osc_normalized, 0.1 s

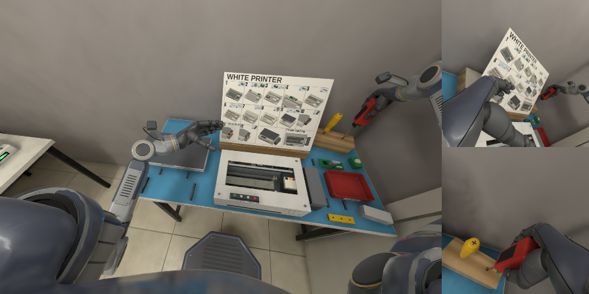R 664 -511 1030, 0 0 -100, 97 -25 0, 36, tips 15 20 124, 21 72 125, 4 72 126, -13 70 122, -28 67 109. L 442 74 1042, -6 -100 -7, -100 6 1, 96, tips 15 12 123, 21 -106 124, 4 -106 125, -12 -107 122, -28 -104 102. Base. Camera 108 8 1428, 59 9 -80, 15 -99 0

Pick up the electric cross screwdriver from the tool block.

[-0.009, 0.013, 0.141, 0.002, 0.001, 0.006, 0.55, 0.000, 0.000, 0.000, 0.000, 0.000, 0.000, 0.000, 0.000, 0.000, 0.000, 0.000, 0.000, 0.000, 0.000, 0.000, 0.001, 0.002, 0.000, 0.000, 0.000, 0.000, -1.00, 0.000, 0.000, 0.000, 0.000, 0.000, 0.000, 0.000, 0.000, 0.000, 0.000, 0.000, 0.000, 0.000, 0.000, 0.000, 0.000, 0.000, 0.000]
